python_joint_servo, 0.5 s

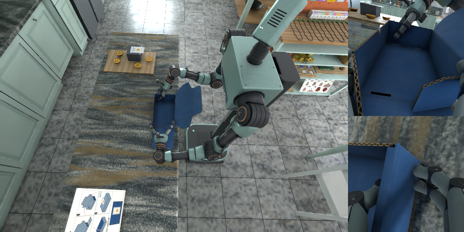R joints -2 -4 111 24 -79 83, 504 -115 913, 46 46 -76, 24 -89 -39, 15, tips 0 -15 143, 12 17 145, -12 17 145. L joints 12 13 68 98 -94 -1, 471 108 946, 0 -100 -7, -99 -1 15, 126, tips 0 80 143, 12 -80 144, -12 -78 146. Torso joints 793. Base. Camera 411 539 1910, -2 -45 -89, -100 -2 3
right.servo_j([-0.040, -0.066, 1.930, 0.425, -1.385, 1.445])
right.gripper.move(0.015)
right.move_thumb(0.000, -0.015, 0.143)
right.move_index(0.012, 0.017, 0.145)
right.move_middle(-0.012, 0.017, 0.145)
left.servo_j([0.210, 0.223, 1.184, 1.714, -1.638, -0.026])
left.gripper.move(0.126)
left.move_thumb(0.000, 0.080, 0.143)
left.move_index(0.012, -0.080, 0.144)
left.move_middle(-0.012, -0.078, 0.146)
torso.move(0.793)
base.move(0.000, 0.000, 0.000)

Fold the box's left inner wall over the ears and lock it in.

right.servo_j([-0.073, -0.071, 1.929, 0.438, -1.303, 1.404])
right.gripper.move(0.000)
right.move_thumb(0.000, -0.006, 0.140)
right.move_index(0.012, 0.009, 0.143)
right.move_middle(-0.012, 0.008, 0.142)
left.servo_j([0.207, 0.221, 1.164, 1.708, -1.637, -0.092])
left.move_thumb(0.000, 0.076, 0.145)
left.move_middle(-0.012, -0.074, 0.148)
